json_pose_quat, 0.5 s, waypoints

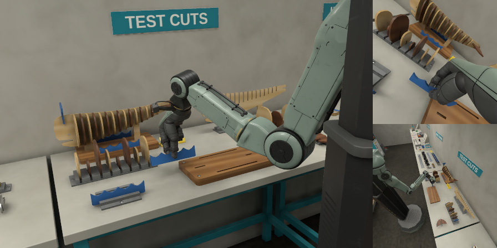R 431 417 881, -14 -6 -99, 89 42 -15, 1, tips 19 45 148, 30 64 150, 8 64 150, -14 51 68. Base. Camera -574 341 1307, 95 2 -31, 1 -100 -5
{"arm": {"position": [0.431, 0.417, 0.881], "rotation": [0.043, -0.534, -0.842, 0.062], "gripper": 0.001, "thumb": [0.019, 0.045, 0.148], "index": [0.030, 0.064, 0.150], "middle": [0.008, 0.064, 0.150], "ring": [-0.014, 0.051, 0.068]}, "base": [0.000, 0.000, 0.000]}

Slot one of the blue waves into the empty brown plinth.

{"arm": {"position": [0.516, 0.295, 0.877], "rotation": [0.071, -0.531, -0.837, 0.114], "gripper": 0.000, "thumb": [0.022, 0.061, 0.142], "index": [0.029, 0.056, 0.147], "middle": [0.007, 0.056, 0.146]}}
